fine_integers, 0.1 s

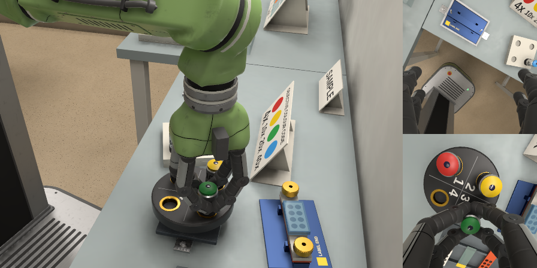R 640 -107 80, 0 0 -100, 72 69 0, 0, tips 19 -4 146, 18 7 146, -18 6 146, -18 -5 146. L 326 199 222, 22 0 -98, 69 -71 15, 126, tips 18 74 147, 18 -74 147, -18 -74 147, -18 74 147. Camera 827 -467 481, -39 70 -60, 87 49 2
64014,-10701,7995,12296,28904,51,0,1906,-446,14635,1842,693,14639,-1842,642,14619,-1842,-501,14592,32633,19921,22188,28158,11575,3067,12610,1841,7401,14657,1842,-7410,14652,-1842,-7410,14652,-1842,7409,14653

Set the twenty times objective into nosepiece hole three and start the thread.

64030,-10680,8251,19224,24833,10,21,1852,399,14258,1842,-683,13968,-1842,-718,13967,-1842,781,13972,32602,19881,22207,28157,11572,3089,12610,1841,7402,14656,1842,-7410,14652,-1842,-7410,14652,-1842,7410,14652
